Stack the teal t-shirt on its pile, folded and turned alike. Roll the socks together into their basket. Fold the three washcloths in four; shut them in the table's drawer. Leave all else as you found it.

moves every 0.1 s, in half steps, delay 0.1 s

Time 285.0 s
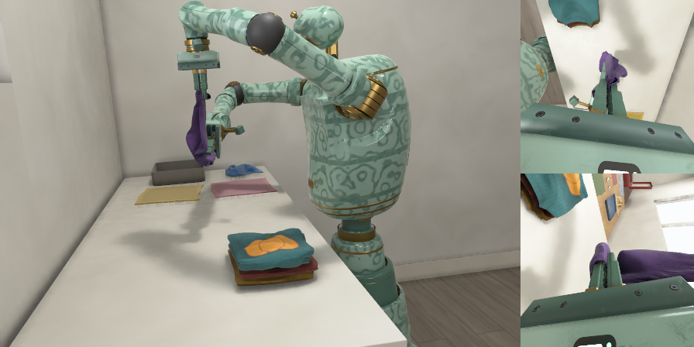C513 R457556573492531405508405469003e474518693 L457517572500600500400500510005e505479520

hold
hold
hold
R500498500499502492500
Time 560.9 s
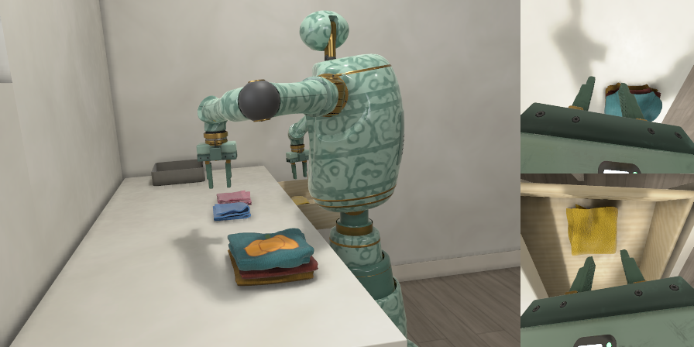C513 R538625777501600501592498540044e588522760 L465581566500600500600500499041e498516502

hold
R499496497500498500500
R489480490500492500500
R479462480499484502500
R465444467499476502500
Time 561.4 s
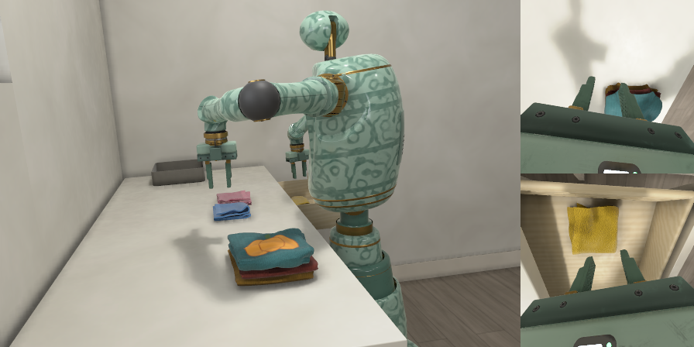C513 R536624776501600501591499542044e588522760 L465581566500600500600500499041e498516502

R455434455499470502500
R449436450497466501500
R447446449497466501500
R443462444497468501500
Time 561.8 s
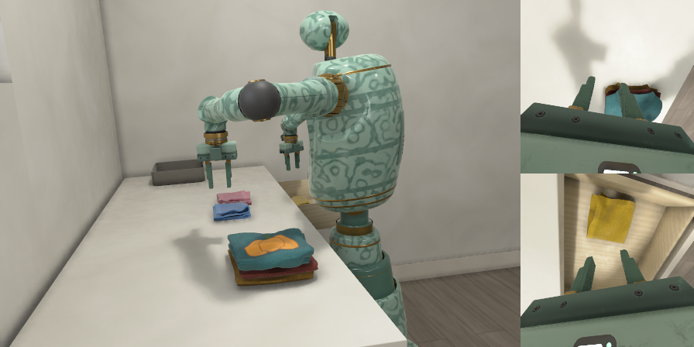C513 R528611767500600500580500560044e590519760 L465581566500600500600500499041e498516502

R443474440496468503497
R438482435495470502500
R436484432495470502500
R435486429495470502500
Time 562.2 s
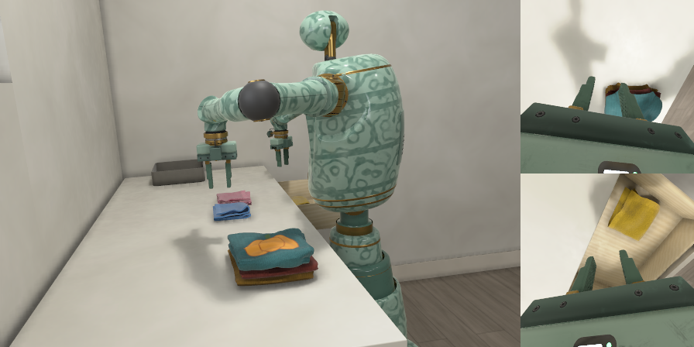C513 R516604755499600498564502577041e583523761 L465581566500600500600500499041e498516502

R434486427496470504500e439524501
R433488424494468504500
R433488424495468502500
R434492422495470502500
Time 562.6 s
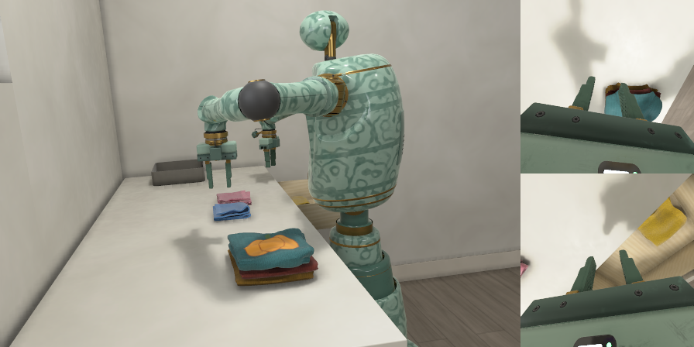C513 R502601739498600494544506589041e570529761 L465581566500600500600500499041e498516502

R434494422496470504500
R438496422494470504500
R440498423492472503500
R443502422492474503500
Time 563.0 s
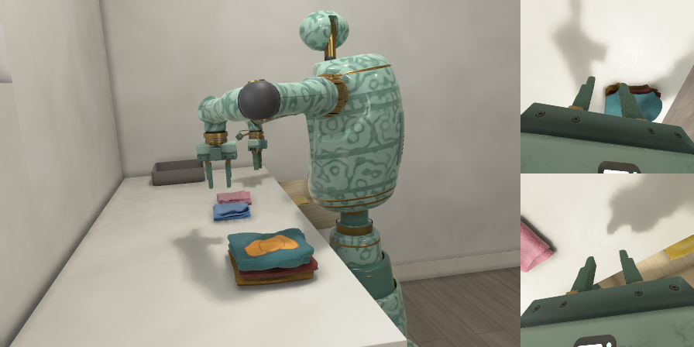C513 R488600723498599490523510597041e554535758 L465581566500600500600500499041e498516502

R444506420490476502500
R447508419491476500500
R447510419491476500500
R449512418490476502500
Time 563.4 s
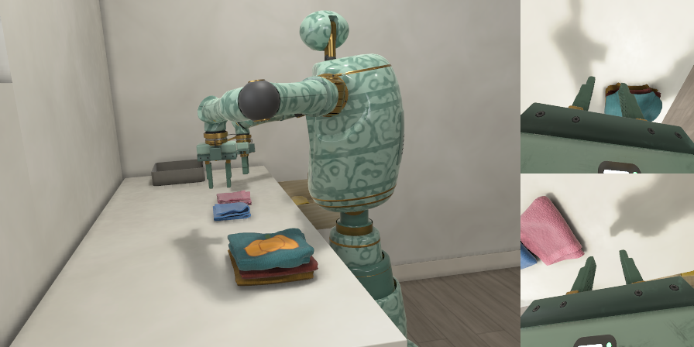C513 R475601706500599484505516599041e538540751 L465581566500600500600500499041e498516502

R453514420490476502500
R462514434490480502500
R473510455493488501500
R487504478497494501500
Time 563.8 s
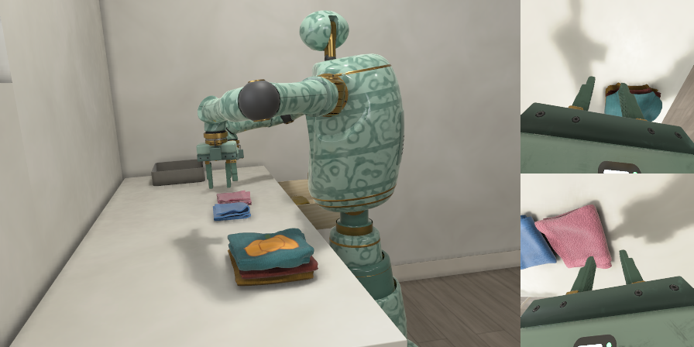C513 R465604690503597477488523597041e525545740 L465581566500600500600500499041e498516502

hold
hold
hold
hold
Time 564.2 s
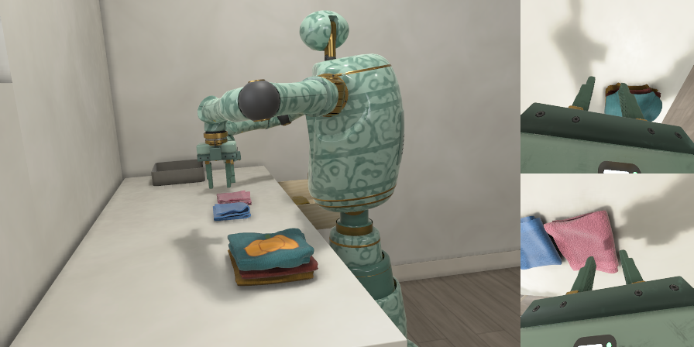C513 R463605687504597476485524596041e523546738 L465581566500600500600500499041e498516502

hold
R501508498
R500516496
R499524493
R499530493
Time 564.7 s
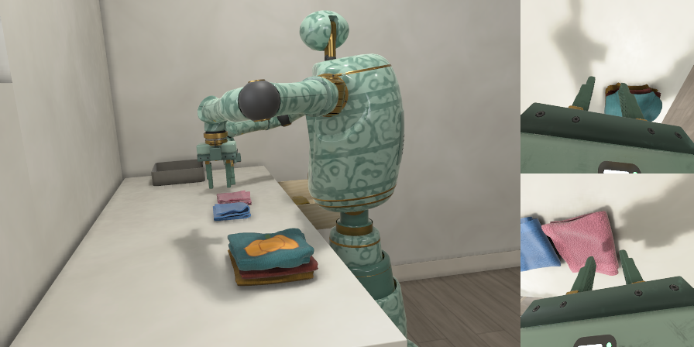C513 R463607686504597476485524596041e522547737 L465581566500600500600500499041e498516502

R497534492
R499532493499502502500
R499526493
R500518496
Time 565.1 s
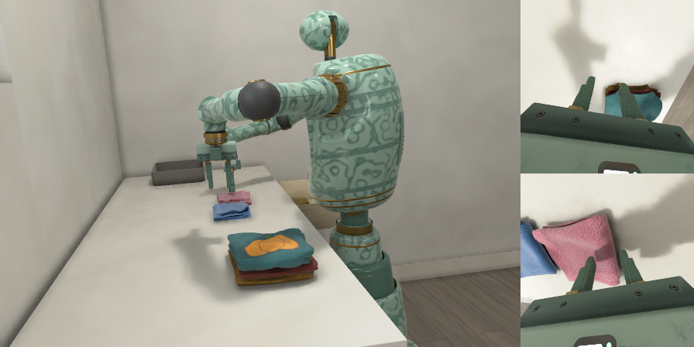C513 R463614685503597476486525596041e522551735 L465581566500600500600500499041e498516502

R499508497
hold
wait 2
R502500501
R503502499
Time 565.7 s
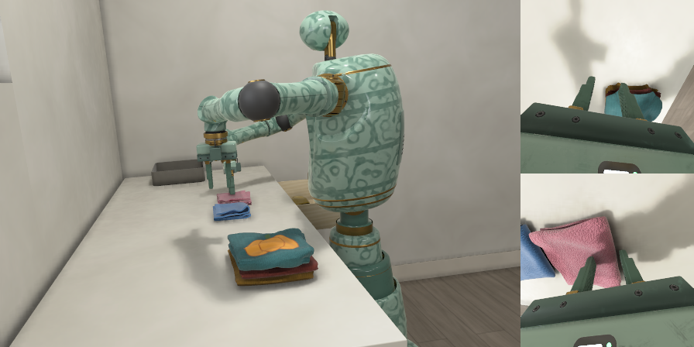C513 R462616684503597476486524596041e522552734 L465581566500600500600500499041e498516502

R501504498
R501504498
R501504498
R501504498
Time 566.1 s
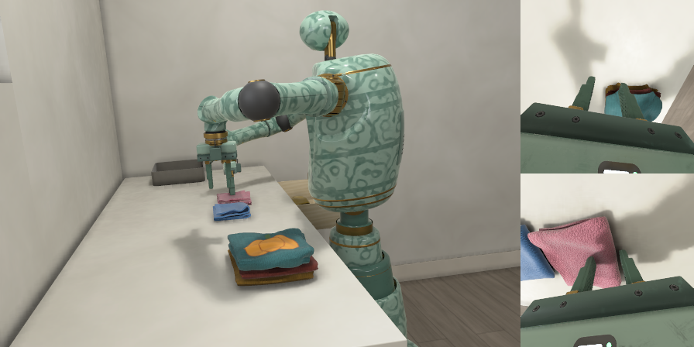C513 R463617684503597476486525596041e522552734 L465581566500600500600500499041e498516502

R500504500
R502504501
R503504499
R501504498
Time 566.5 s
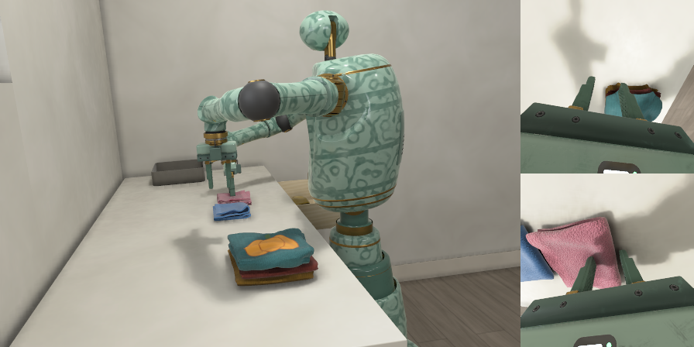C513 R463618684503597476486525596041e522553734 L465581566500600500600500499041e498516502

R501504498500500500495
R502502496
R502500496500500500495
R503502495
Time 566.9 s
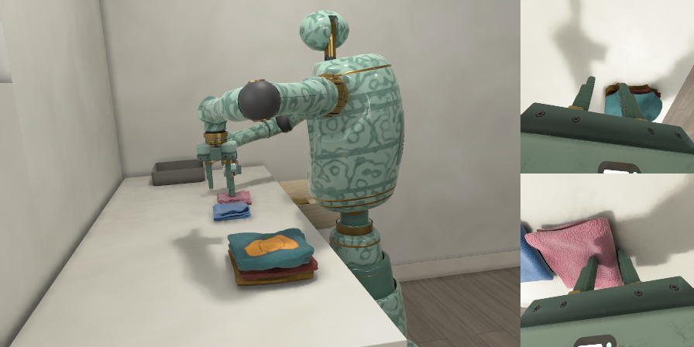C513 R463618683503597476486525596036e522553733 L465581566500600500600500499041e498516502

R503502495500500500496
R501502494
R500502496500500500494
R502502496
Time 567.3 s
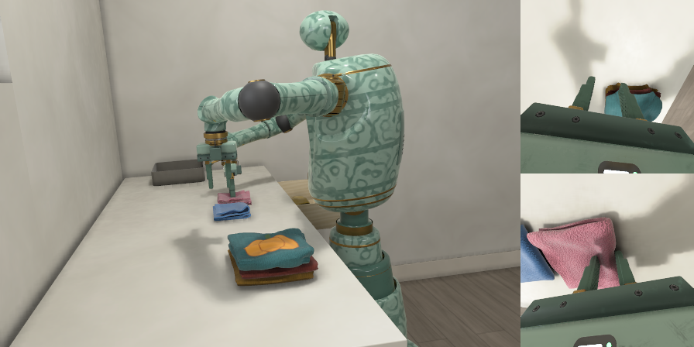C513 R463619682503597476486525596027e522553733 L465581566500600500600500499041e498516502

R503502495500500500495
R501502494
R501502494500500500494
R503502495
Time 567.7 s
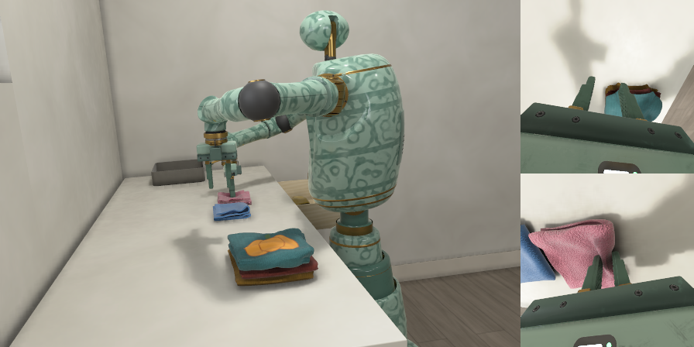C513 R463618682503597476486525596018e522553733 L465581566500600500600500499041e498516502

R504504493501500498493
R502504492501500498493
R502504492500498500495
R503502495500498500495
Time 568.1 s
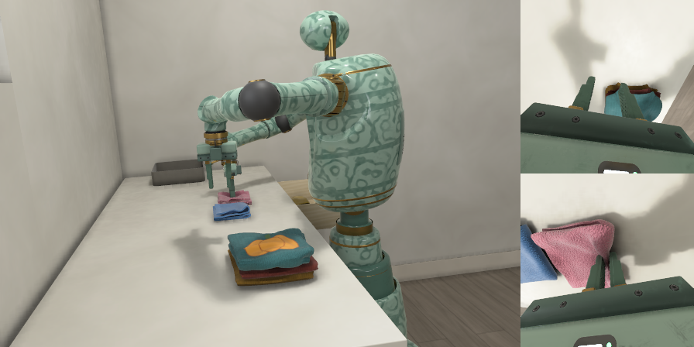C513 R463618681503597476486524596009e521553732 L465581566500600500600500499041e498516502

R503504499500500500500
hold
R503504499
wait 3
R502486496503500499500
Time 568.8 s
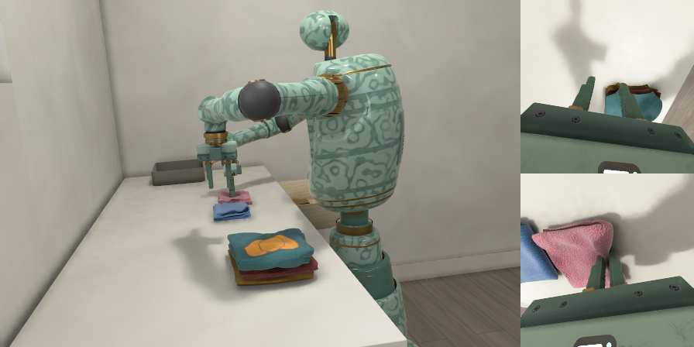C513 R463618680503597476486524596009e521553732 L465581566500600500600500499041e498516502

R502466492506500501500
R502446492511500501500
R502430496511500501500
R505416503513504500500
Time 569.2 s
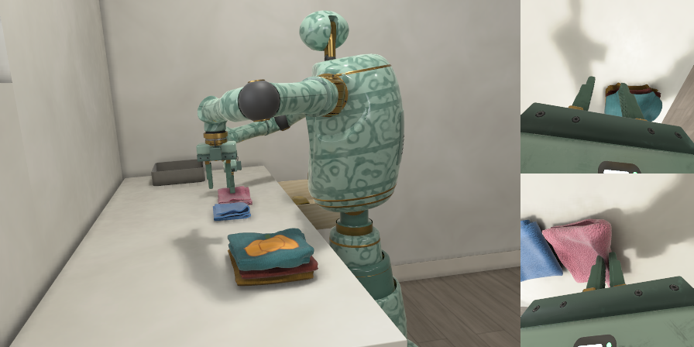C513 R463612679503598480486520597008e520550733 L465581566500600500600500499041e498516502

R512412511515508501500
R520420519515510501500
R524434523513512500500
R529460528512520499500
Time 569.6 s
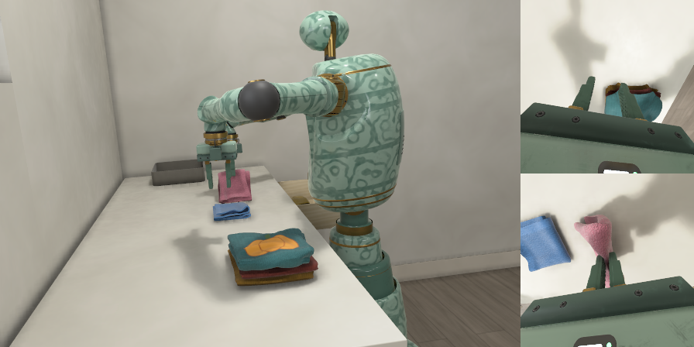C513 R466594681501599490490510599008e518538736 L465581566500600500600500499041e498516502

R532480534507526499500
R536492545505530498500
R537494556503534499500
R541496565503534499500
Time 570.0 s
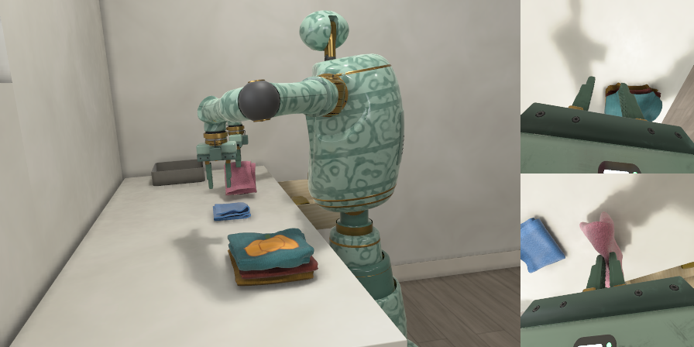C513 R473589688500600496507504600008e522532743 L465581566500600500600500499041e498516502

R545496572503534499500
R546496577503534499500
R548496578503534499500
R549496576504532497500
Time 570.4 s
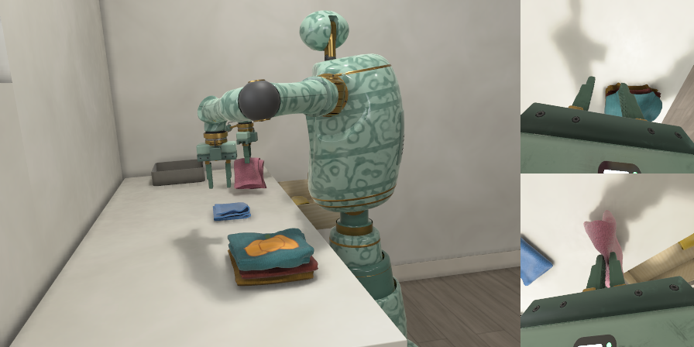C513 R482588703499600497531503595008e536529752 L465581566500600500600500499041e499516502

R550498574504532497500
R549498567503534499500
R552500562503534499500
R554500554503534499500
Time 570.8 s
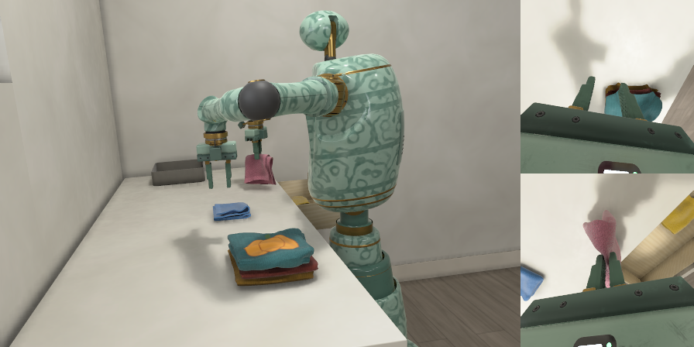C513 R492588719500600499553501585008e552526759 L465581566500600500600500499041e499516502

R554500549501534498500
R556502548500534500500
R560504550500534500500
R563506548500534500500
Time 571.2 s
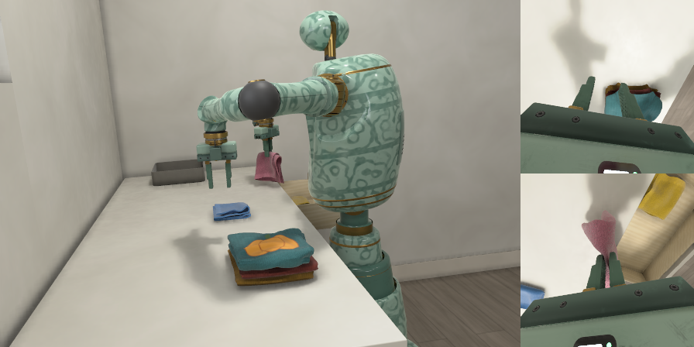C513 R503588730500600500572500569008e568524762 L465581566500600500600500499041e499516502

R564508546501532498500
R561510544501534498500
R556512539500534500500
R551514532500534500500
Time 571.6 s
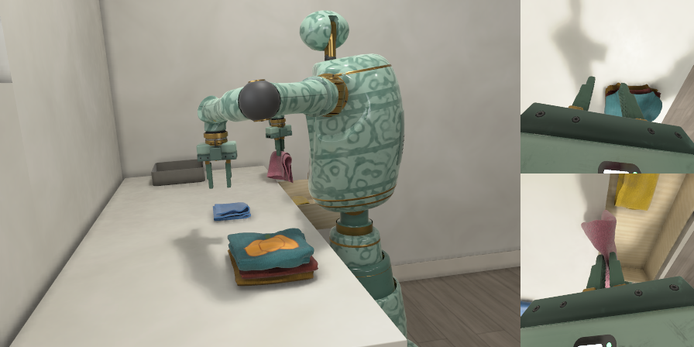C513 R517590740500600500587500550008e584521761 L465581566500600500600500499041e498516502

R545516527500534500500
R536518518502532501500
R526520511502528501500
R520530505501518498500
